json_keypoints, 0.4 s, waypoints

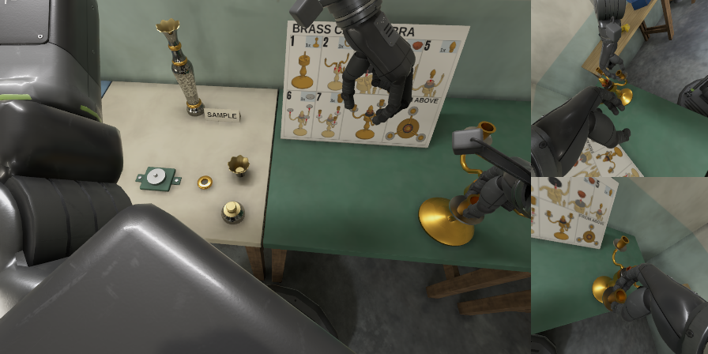R 411 -122 213, 0 1 -100, 99 -13 0, 18, tips 13 31 124, 23 63 125, 6 65 125, -10 40 61, -21 40 55. L 426 100 293, 0 0 -100, -4 100 0, 36, tips 15 -21 124, 24 -73 126, 6 -72 125, -10 -40 66, -22 -39 59. Base. Head 35 57. Camera 68 41 609, 41 32 -85, 58 -82 -2
{"right": {"points": [410.9, -123.1, 333.0, 391.7, -119.2, 213.1, 429.6, -124.1, 213.0], "thumb": [13.0, 30.5, 124.0], "index": [23.5, 62.8, 125.1], "middle": [5.7, 64.6, 124.8], "ring": [-9.8, 40.3, 60.8], "little": [-20.8, 40.0, 55.1]}, "left": {"points": [425.3, 99.9, 412.7, 424.4, 127.5, 292.6, 426.7, 71.6, 292.8], "thumb": [15.3, -21.4, 124.2], "index": [23.9, -72.6, 125.6], "middle": [6.0, -72.1, 125.1], "ring": [-9.9, -40.1, 66.0], "little": [-21.7, -39.2, 59.1]}, "base": [0.0, 0.0, 0.000], "head": [0.616, 0.988]}

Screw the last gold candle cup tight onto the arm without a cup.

{"right": {"points": [411.1, -123.0, 333.1, 401.7, -115.9, 213.1, 421.1, -127.8, 213.1], "thumb": [19.5, 60.5, 111.9], "index": [21.5, 48.2, 120.0], "middle": [5.4, 49.5, 118.6], "ring": [-9.7, 41.2, 57.1], "little": [-20.8, 40.0, 52.5]}, "left": {"points": [425.5, 100.6, 412.5, 424.6, 128.2, 292.4, 426.9, 72.3, 292.6], "thumb": [15.1, -21.5, 124.2], "index": [23.8, -72.7, 125.6], "middle": [6.1, -71.7, 125.2], "ring": [-10.0, -40.2, 65.6], "little": [-21.5, -39.2, 59.2]}, "base": [0.0, 0.1, 0.000]}
